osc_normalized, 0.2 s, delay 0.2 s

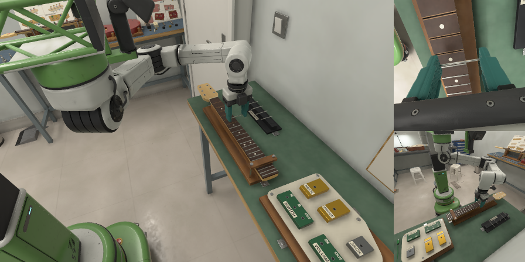R 764 116 112, 1 0 -100, 100 3 1, 55. Base. Camera 464 -489 662, 16 72 -68, 95 -30 -9

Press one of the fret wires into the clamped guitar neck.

[-0.014, 0.000, -0.015, 0.000, 0.000, 0.000, 0.06, 0.000, 0.000, 0.000]
